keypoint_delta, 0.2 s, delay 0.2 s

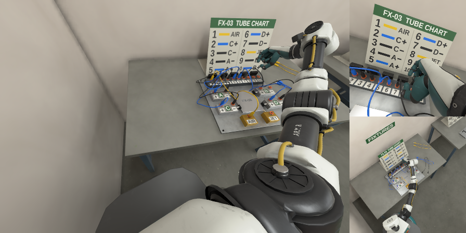R 486 349 587, -37 93 6, -5 -9 100, 11, tips 17 29 107, 17 66 108, 6 43 74, -10 40 66, -21 39 59. Base. Head -27 48. Camera 487, 6 84 55, 100 -7 0

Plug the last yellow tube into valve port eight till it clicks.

R500500500500501495500500504t500500500i500500500m500500500r500500499l499500499 B494489505
